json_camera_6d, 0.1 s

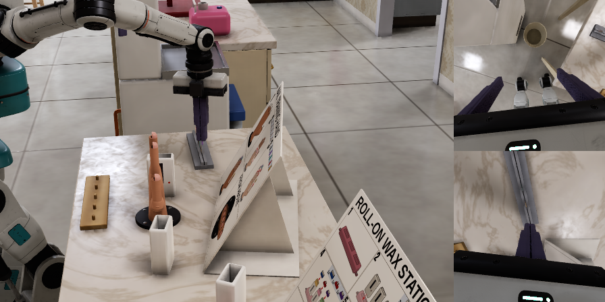R -65 -41 1791, 2 91 42, 98 8 -20, 0. L -346 -372 2077, 1 91 42, 59 33 -74, 128. Base. Camera 802, -1 -91 -42
{"right": {"position": [-0.065, -0.041, 1.791], "rotation": [0.216, -0.412, 0.885, 0.976, 0.075, -0.204], "gripper": 0.000}, "left": {"position": [-0.346, -0.372, 2.077], "rotation": [0.809, -0.254, 0.530, 0.587, 0.332, -0.738], "gripper": 0.128}, "base": [0.000, 0.000, 0.000]}

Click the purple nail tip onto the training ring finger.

{"right": {"position": [-0.072, -0.078, 1.757], "rotation": [0.581, -0.349, 0.736, 0.814, 0.229, -0.534], "gripper": 0.000}, "left": {"position": [-0.347, -0.372, 2.077], "rotation": [0.809, -0.255, 0.529, 0.587, 0.332, -0.738], "gripper": 0.128}, "base": [0.000, 0.000, 0.000]}
